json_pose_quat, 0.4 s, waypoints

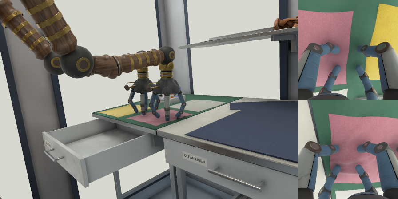R 704 -123 822, 0 10 -99, 71 70 7, 72, tips 0 -46 179, 46 0 179, 0 46 179, -46 0 179. L 717 71 821, 0 10 -99, -71 70 7, 71, tips 0 46 179, 45 0 178, 0 -45 178, -45 0 179. Base. Camera 0 -883 1083, 61 77 -17, 77 -63 -11
{"right": {"position": [0.704, -0.123, 0.822], "rotation": [0.021, -0.383, -0.922, -0.046], "gripper": 0.072, "thumb": [0.000, -0.046, 0.179], "index": [0.046, 0.000, 0.179], "middle": [0.000, 0.046, 0.179], "ring": [-0.046, 0.000, 0.179]}, "left": {"position": [0.717, 0.071, 0.821], "rotation": [0.021, -0.382, 0.923, 0.046], "gripper": 0.071, "thumb": [0.000, 0.046, 0.179], "index": [0.045, 0.000, 0.178], "middle": [0.000, -0.045, 0.178], "ring": [-0.045, 0.000, 0.179]}, "base": [0.000, 0.000, 0.000]}

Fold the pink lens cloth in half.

{"right": {"position": [0.707, -0.126, 0.819], "rotation": [0.021, -0.383, -0.922, -0.047], "gripper": 0.023, "thumb": [0.000, -0.025, 0.171], "index": [0.014, 0.000, 0.166], "middle": [0.000, 0.015, 0.166], "ring": [-0.015, 0.000, 0.166]}, "left": {"position": [0.718, 0.071, 0.830], "rotation": [0.021, -0.382, 0.923, 0.047], "gripper": 0.075, "index": [0.049, 0.000, 0.179], "middle": [0.000, -0.049, 0.179], "ring": [-0.047, 0.000, 0.179]}}
